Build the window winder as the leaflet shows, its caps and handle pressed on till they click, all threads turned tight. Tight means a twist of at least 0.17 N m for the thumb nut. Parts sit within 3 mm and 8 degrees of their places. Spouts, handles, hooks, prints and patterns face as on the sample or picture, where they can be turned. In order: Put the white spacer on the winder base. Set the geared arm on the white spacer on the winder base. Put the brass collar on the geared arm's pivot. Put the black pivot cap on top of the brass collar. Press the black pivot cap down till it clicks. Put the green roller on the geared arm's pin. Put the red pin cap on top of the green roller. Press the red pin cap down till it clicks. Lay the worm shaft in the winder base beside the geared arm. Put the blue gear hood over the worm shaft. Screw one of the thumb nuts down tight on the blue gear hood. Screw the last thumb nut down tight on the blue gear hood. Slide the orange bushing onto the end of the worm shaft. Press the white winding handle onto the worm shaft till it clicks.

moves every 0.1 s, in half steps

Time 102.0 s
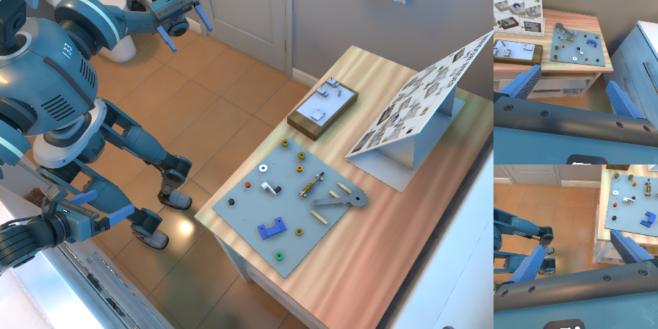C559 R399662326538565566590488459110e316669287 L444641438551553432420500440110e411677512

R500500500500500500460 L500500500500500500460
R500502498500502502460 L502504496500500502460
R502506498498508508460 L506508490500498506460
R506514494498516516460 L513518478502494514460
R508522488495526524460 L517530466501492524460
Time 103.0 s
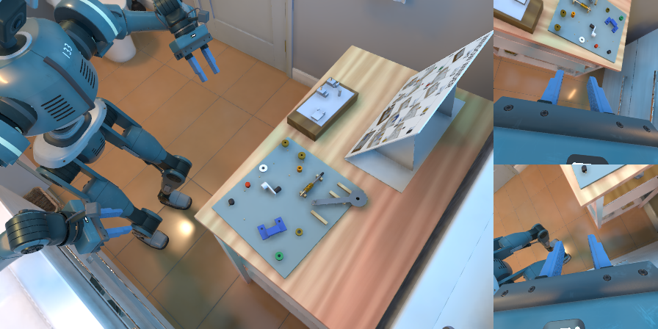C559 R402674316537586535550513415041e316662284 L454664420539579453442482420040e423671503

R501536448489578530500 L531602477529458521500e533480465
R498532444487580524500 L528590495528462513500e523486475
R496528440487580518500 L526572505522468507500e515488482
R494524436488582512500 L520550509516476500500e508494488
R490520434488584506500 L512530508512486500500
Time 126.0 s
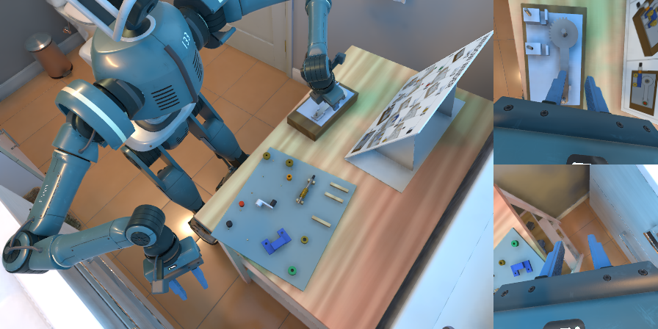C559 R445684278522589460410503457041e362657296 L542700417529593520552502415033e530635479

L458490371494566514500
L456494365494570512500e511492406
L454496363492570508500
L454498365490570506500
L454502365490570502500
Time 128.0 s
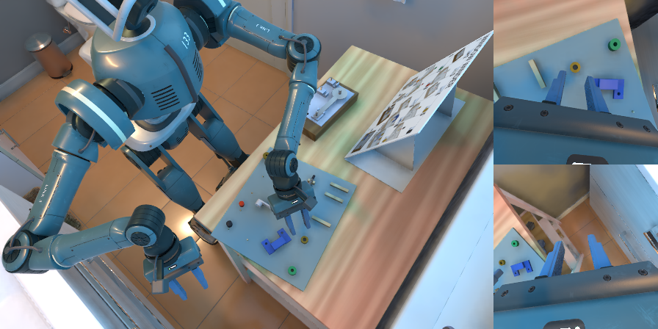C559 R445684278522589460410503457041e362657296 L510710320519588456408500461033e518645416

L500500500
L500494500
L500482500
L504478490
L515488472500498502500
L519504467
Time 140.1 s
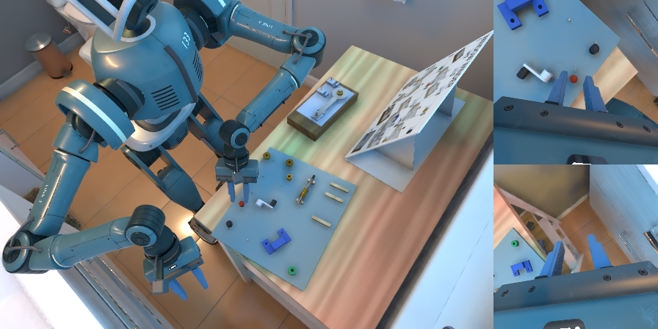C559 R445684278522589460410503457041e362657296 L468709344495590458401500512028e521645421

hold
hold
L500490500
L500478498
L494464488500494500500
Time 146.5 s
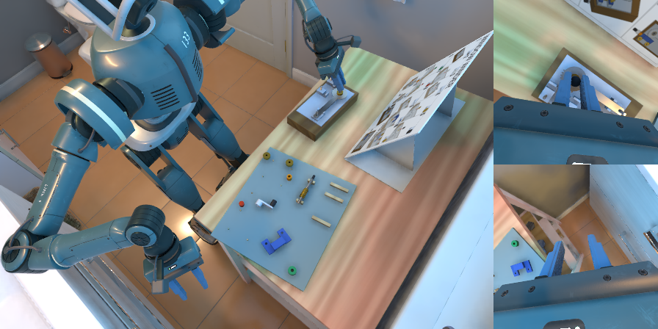C559 R445684278522589460410503457041e362656296 L554700437540590483463500407016e508638516

L500512498
L500512500
L500512500
L500512500
L500510500
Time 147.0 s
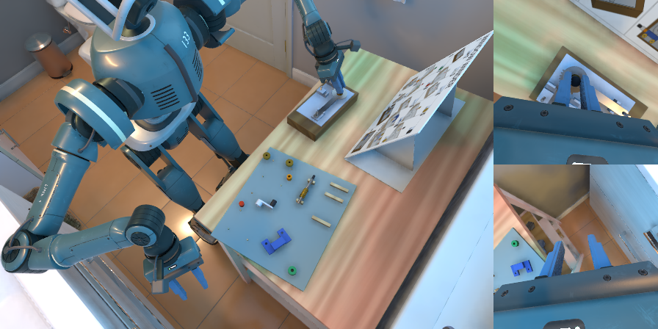C559 R445684278522589460410503457041e362656296 L554703437540590484462500408016e509638515

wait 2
L500500500
hold
L500500500500500500510
L500500500500500500509
hold
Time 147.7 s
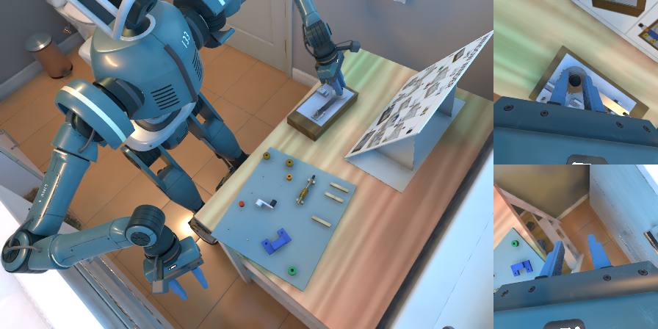C559 R445684278522589460410503457041e362656296 L554704437540590484462500408025e509638515

hold
L500498500
L500492500
L500486500
L498486500500500502500
L500490500500500502487
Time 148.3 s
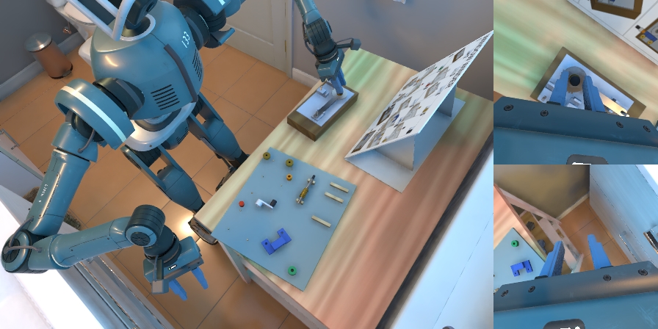C559 R445684278522589460410503457041e362656296 L554701437540590484462500408025e509638516

L506492498
L508496496
L506498496
hold
hold
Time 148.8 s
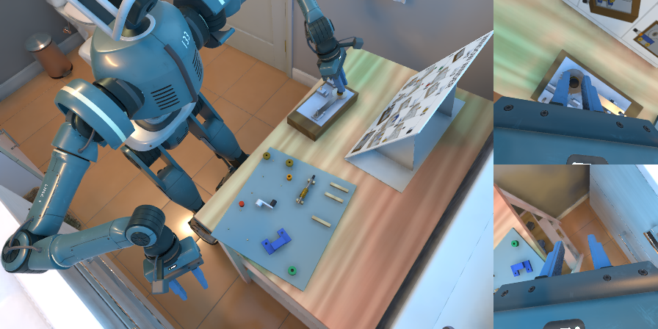C559 R445684278522589460410503457041e362656296 L555700436539590484462500408016e509638515

L500500500500500500490
hold
hold
hold
L500504500
L500508500
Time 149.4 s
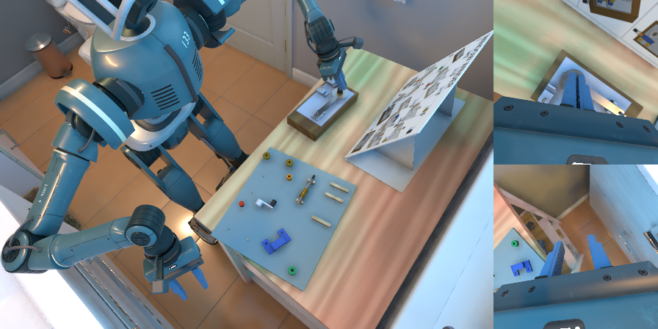C559 R445684278522589460410503457041e362656296 L555701436539590484462500408002e509638515

L500514500
L498518502
L498526502
L498532502
L498538502
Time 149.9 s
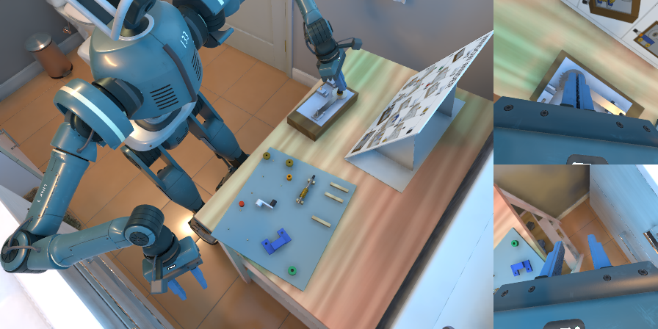C559 R445684278522589460410503457041e362656296 L555701436541589483462500408002e509638515

L498544502
L498548502
hold
hold
L500534502
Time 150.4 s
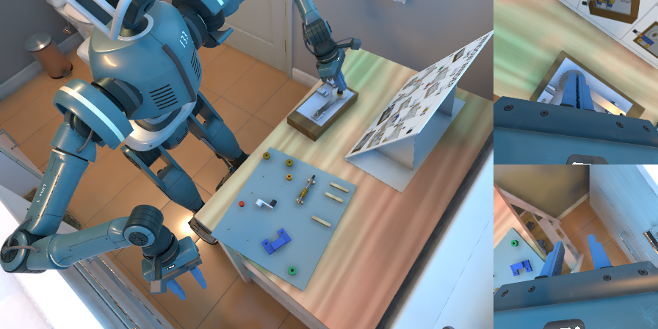C559 R445684278522589460410503457041e362656296 L555701436543589483462500408002e509638515

L500518502
L498496498
L496476490500502504500
L485462460500508502500
Re500500500 L474466429502514502532e539488455
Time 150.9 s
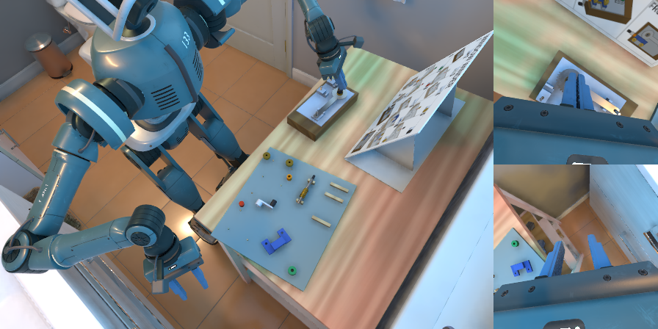C559 R445684278522589460410503457041e362656296 L554698434539590483461500408002e511638514

L463478399502522504500e556486430
L457484381502526504500e563482414
L452488373502528502500
L452492371502528502500
L450496371500528502500
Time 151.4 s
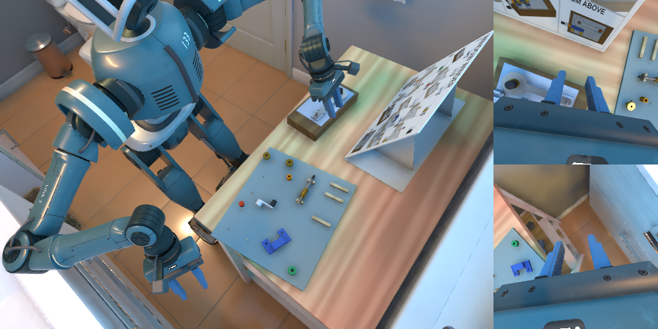C559 R445684278522589460410503457041e362657296 L543693402532592477440500420034e526634490

L450498372498526502500
L452500371498528502500e525498383
L452502371498528502500e515494380
L452502371498528500500
L452504371498528500500
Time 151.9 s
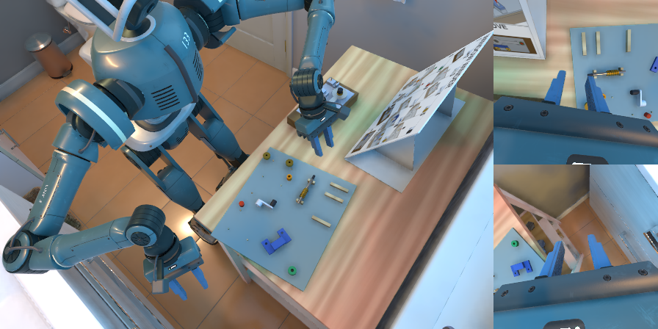C559 R445684278522589460410503457041e362657296 L530693368524592469423499437034e532634458

L452506371496528500500
L452508371496528500500
L452512373496528498500e469512389
L452512371494528498500e459512391
L452516371494528498500
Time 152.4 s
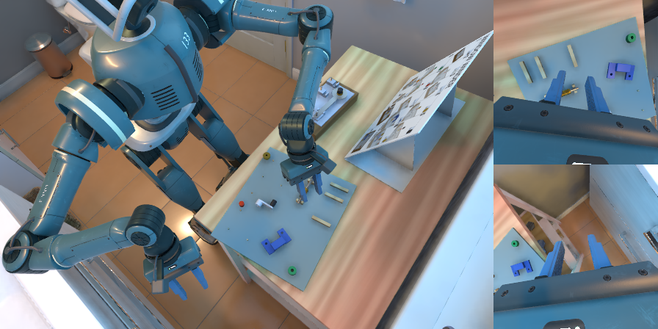C559 R445684278522589460410503457041e362657296 L517695334516591462409498458034e526637428

L452520373494528498500
L454524373494526496500
L456530377492526496500
L461538391492524496500
L471544409494518498500
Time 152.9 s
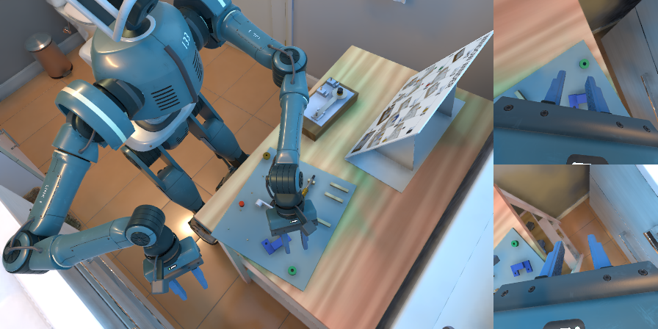C559 R445684278522589460410503457041e362657296 L504702303507589455402499481034e505645402

L482542441496512498500
L493536472496506498500
L502522492
hold
hold
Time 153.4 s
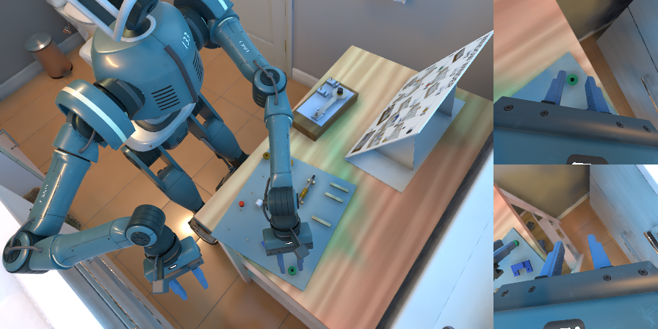C559 R445684278522589460410503457041e362657296 L501710295506588453401499486034e494650395

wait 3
L502500500
hold
hold
L500502502
hold
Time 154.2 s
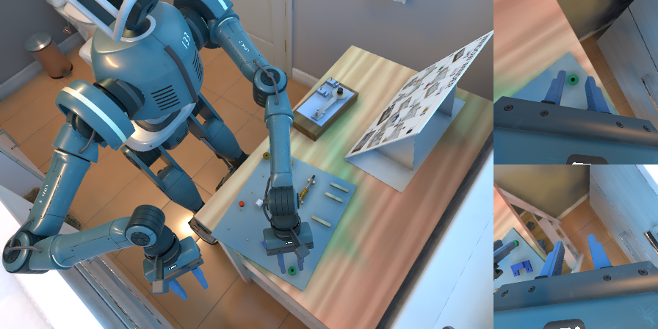C559 R445684278522589460410503457041e362657296 L502710295506588453401499486034e495650395

L502502500
L500508498
L500518500
L500526500
L502528500
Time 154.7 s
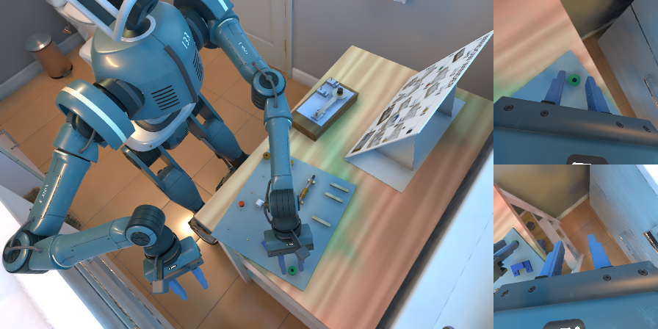C559 R445684278522589460410503457041e362657296 L502714295506588453401499486034e493652394

L500526500
L500520500
L500510500
L500504500
hold
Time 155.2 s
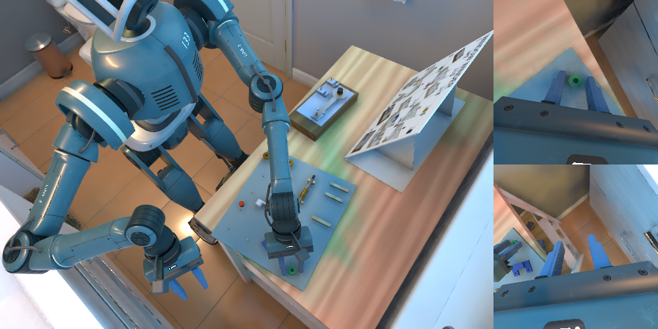C559 R445684278522589460410503457041e362657296 L502717295506588453401499486034e492654394

L500500500500500500466
hold
hold
hold
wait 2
L500488500
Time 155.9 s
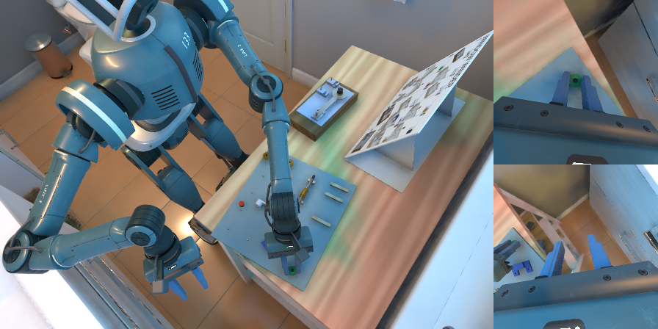C559 R445684278522589460410503457041e362657296 L502717295506588453401499486020e492654394

L500472502
L505450518502496500500
L513438542502492500500
L520440573502488500500
L523448595504484502500
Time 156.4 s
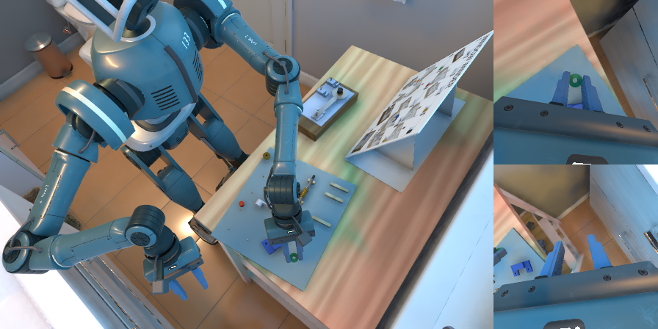C559 R445684278522589460410503457041e362657296 L504705303509588454402500481020e506646402

L529458611504480502500
L531466619504478502500
L532476625504476502500
L532480627504476502500
L532484627504476500500
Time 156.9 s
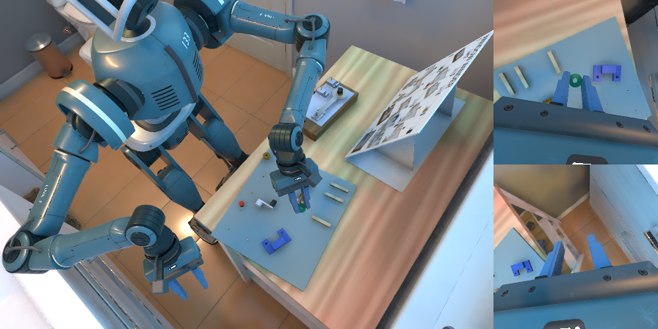C559 R445684278522589461410503457041e362657296 L512696333516589458407499462020e525638427

L532486627504476500500e537474603
L532492627502476500500
L532494627502476500500
L532498629502474500500
L532498627502474500500
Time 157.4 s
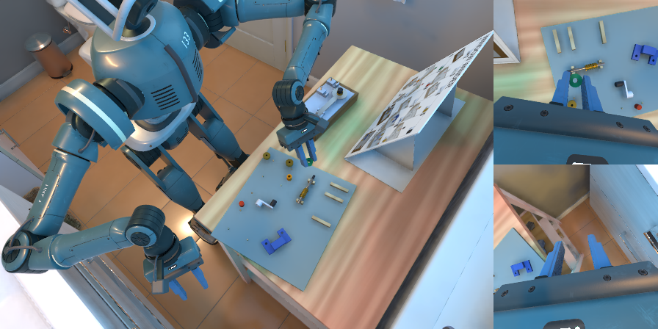C559 R445684278522589460410503457041e362656296 L520693366525589463418500443020e532634456

L532500627500476500500
L532504627500476498500e484500626
L532508627500476498500e472502625
Re500500500 L530510625498476498500e460506627
L529516613498478498500
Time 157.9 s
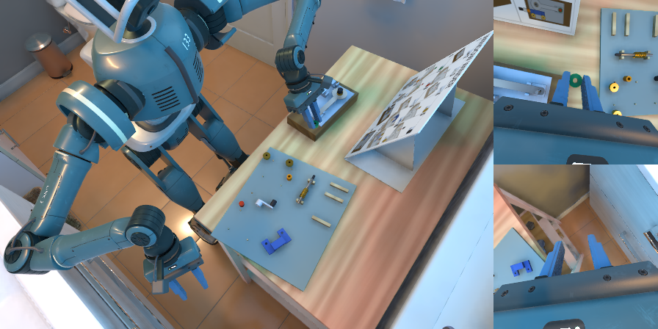C559 R445684278522589461410503457041e362657296 L528694399534589468432500427020e527635489

L525520597498482498500
L516524568500488498500
L509520540500492500500
L504514516
hold
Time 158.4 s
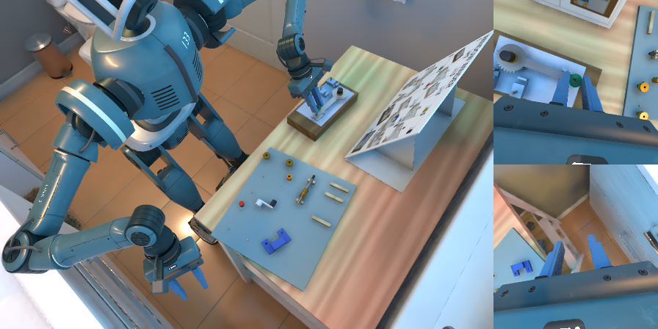C559 R445684278522589460410503457041e362657296 L532699415538588471440500420020e518638505

hold
L500500500
hold
L500504500
L500508500
L500512498
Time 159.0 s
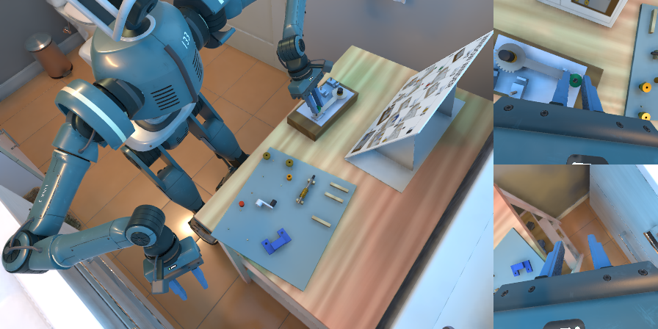C559 R445684278522589460410503457041e362657296 L532700415538588471440500420020e518638505

L500512498
L502512500
L502512500
L500512500
L500512500
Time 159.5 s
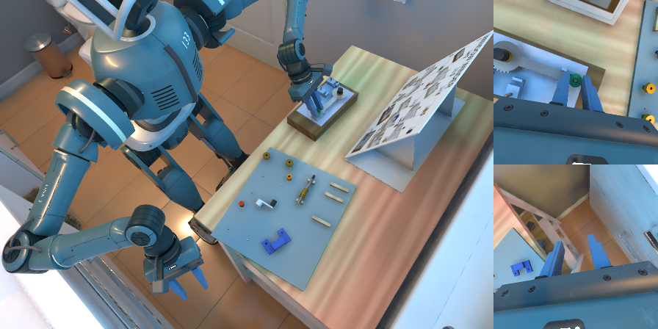C559 R445684278522589460410503457041e362657296 L532704415538588471440500420020e519639504

L500512500
L500512500
L500510500
L500506500
hold
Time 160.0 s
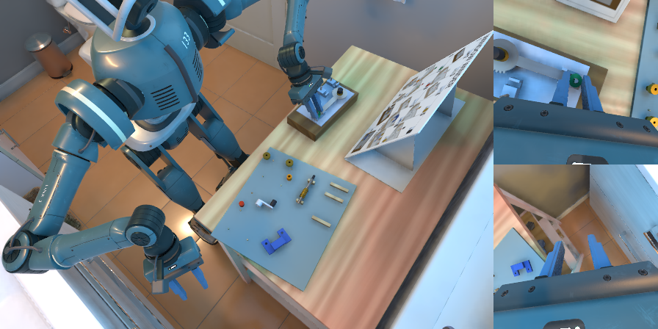C559 R445684278522589460410503457041e362657296 L532706415538588471440500420020e519640503

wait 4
L498500500
hold
hold
hold
L500500500500500500510
hold
hold
hold
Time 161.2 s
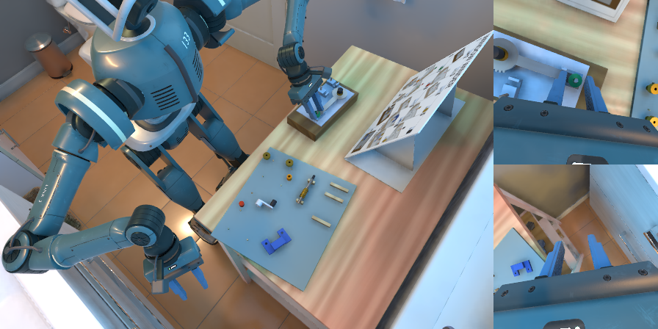C559 R445684278522589460410503457041e362657296 L532706415538588471440500420030e519640503

L500492500
L500480500
L494468490500504500500
L483462475502510500500
L465464449504518502497e531482449
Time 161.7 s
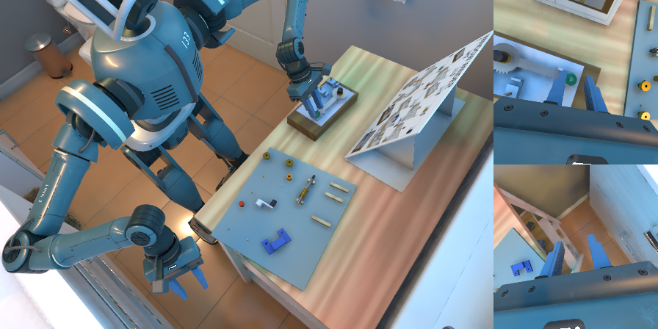C559 R445684278522589460410503457041e362657296 L531700413537588470437500422030e520638502

Re500500500 L448474422508528504500e546478415
L431482406508536504500e549484391
L415490406508540504500e543488385
L407494409504540504500e531488381
L405496409504542504500
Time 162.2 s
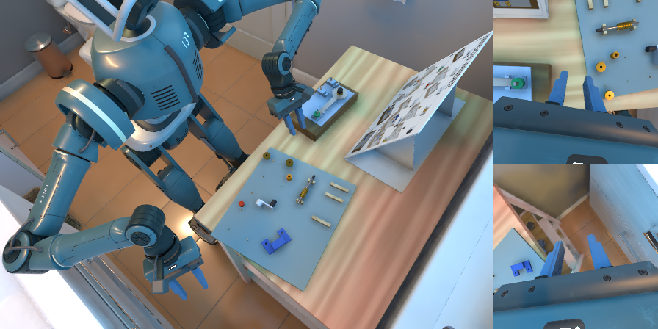C559 R445684278522589460410503457041e362657296 L512696390524591466416502445027e531634475

L405502407502542502500
L409506405502542502500
L411510403500542502500e491508380
L411514401498542502500e481508381
L411520403496542502500e475514391
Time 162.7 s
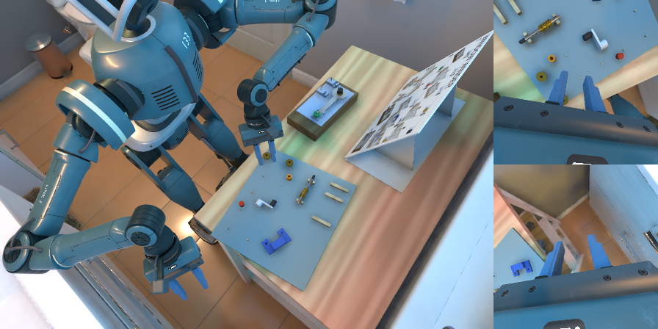C559 R445684278522589460410503457041e362657296 L488698365509592462402501480027e530635443

L415524406494542502500e465522397
L424534416494538502500e463528411
Re500498500 L436540430494530502500
L455542451496520500500
L477536473496512500500
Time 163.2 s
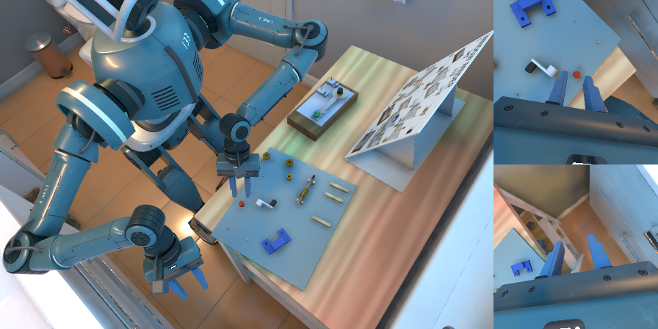C559 R445684278522589460410503457041e362657296 L469706345496591458401500510027e522641421

L494528490
L500512498
hold
hold
L502500500
hold
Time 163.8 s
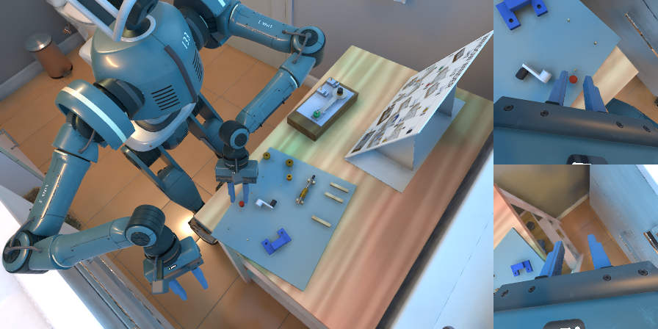C559 R445684278522589460410503457041e362657296 L468710343495590457401500512027e521644420

hold
L502500500
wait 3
L500508500
L500518498
L500526498
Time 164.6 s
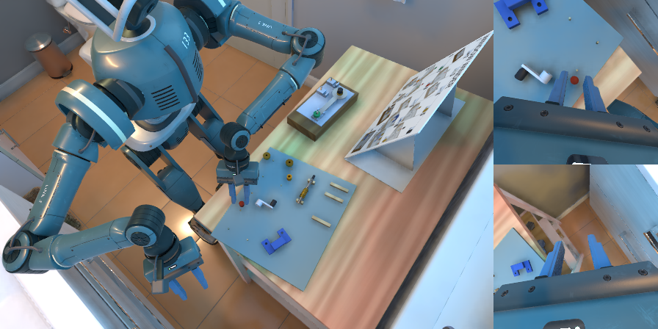C559 R445684278522589460410503457041e362657296 L468712343495590457401500512027e521645420

L500528500
L500526500
L500520500
L500512502
hold
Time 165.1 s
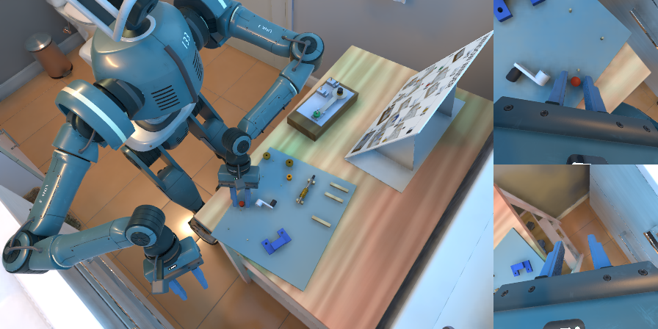C559 R445684278522589460410503457041e362657296 L468717343495590457401500512027e520649420

L500500500
L500500500502500500473
hold
hold
hold
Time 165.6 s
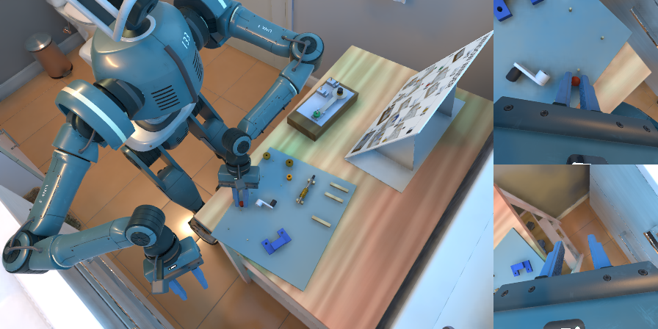C559 R445684278522589460410503457041e362657296 L468717343495591458401500512015e520649420

hold
hold
L500486500
L502470502
L512448512500494500500
L525434527502488500500
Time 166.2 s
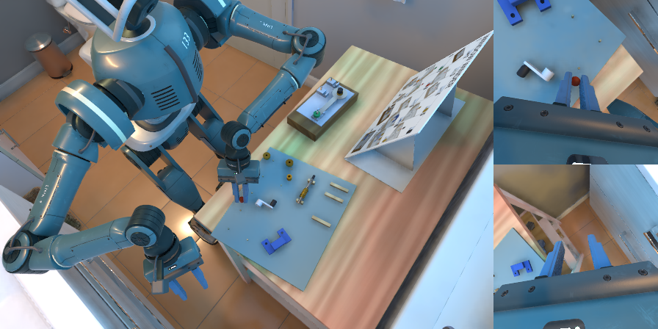C559 R445684278522589460410503457041e362657296 L470709345496591458400500509015e522645421

L551432551504478500500
L570440574506468502500
Re502500500 L581452588506462502500e537460595
L585464594506460500500e531466603
L587474597506460500500e523472609
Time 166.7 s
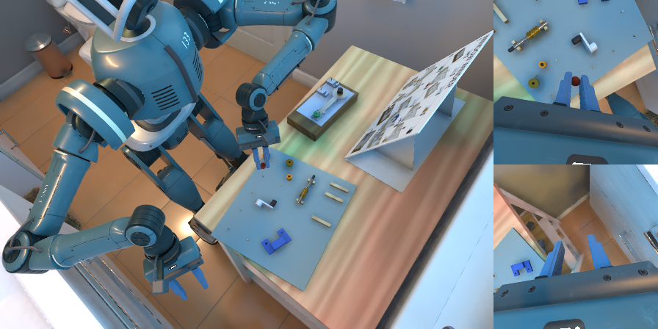C559 R445684278522589461410503457041e362657296 L489696366507592462402499480015e530635442

L587482597504458500500
L589488599504458498500
L591492599502458498500
L593496595500458498500
L597500591498458496500e477498615
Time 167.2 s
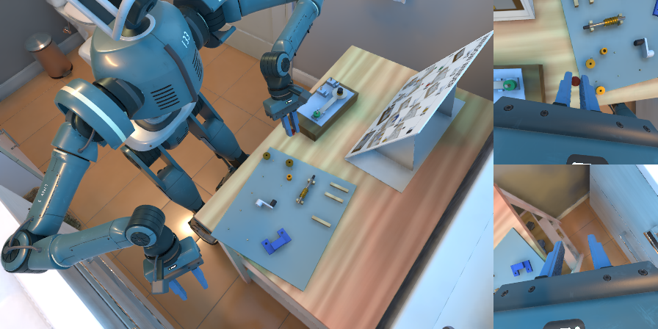C559 R445684278522589460410503457041e362656296 L513693391521592468417500445015e531633474

L593506591498458496500
L585510592496460496500
L568518586496466496500
L552522574498472496500
L531522547498482498500
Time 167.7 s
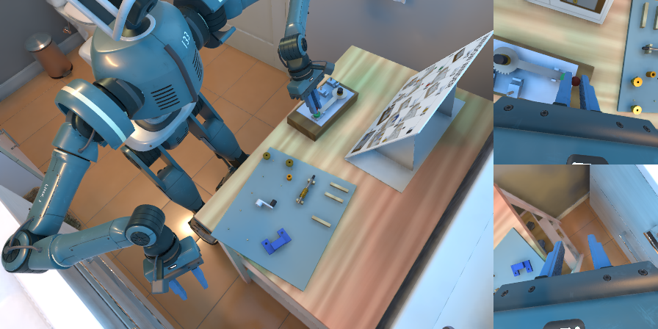C559 R445684278522589460410503457041e362656296 L531697413533591474437500422015e521636500

L517520525498490498500
L508514510500496500500
hold
hold
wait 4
L498500498
